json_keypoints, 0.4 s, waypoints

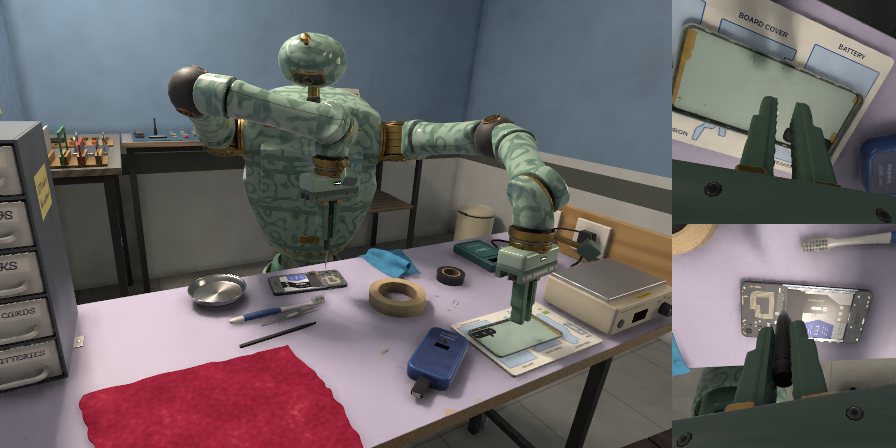R 526 24 126, 1 -1 -100, 53 -85 1, 11. L 711 349 54, 12 2 -99, 53 -85 4, 12. Base. Camera 1282 -34 419, -94 9 -34, 8 100 5
{"right": {"points": [524.6, 25.0, 246.1, 517.3, 37.1, 125.9, 533.9, 10.8, 126.3]}, "left": {"points": [696.0, 345.7, 172.6, 719.2, 334.9, 54.3, 702.3, 362.2, 52.8]}, "base": [0.0, 0.0, 0.000]}

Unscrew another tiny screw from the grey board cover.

{"right": {"points": [523.8, 27.1, 245.9, 521.4, 35.5, 125.8, 528.4, 16.8, 126.0]}, "left": {"points": [696.4, 345.7, 172.6, 719.5, 334.8, 54.2, 702.6, 362.1, 52.8]}, "base": [0.0, -0.1, 0.000]}
